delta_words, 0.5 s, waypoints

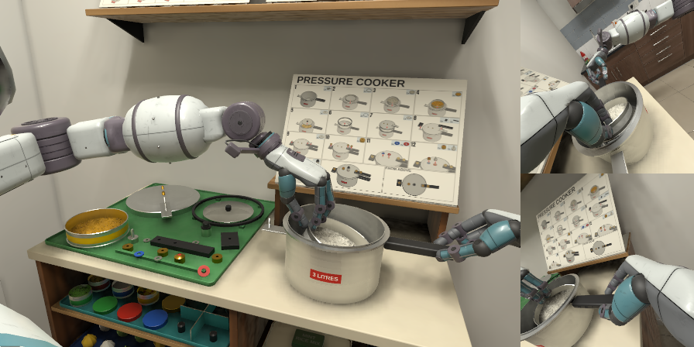R 358 346 590, -78 57 27, 33 1 95, 11, tips 22 37 153, 23 80 154, 9 55 78. L 107 334 675, 15 99 -3, -96 15 25, 0, tips 21 -50 151, 28 -67 154, 6 -69 155. Base. Camera 455, 0 32 95, 100 -1 0

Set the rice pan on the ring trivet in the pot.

R down 1 tipaway 0 close 11t503529490i505470488m500500500 L left 2 down 16 tipaway 2 tipleft 9t503476490i501520491m501512494 B500500500
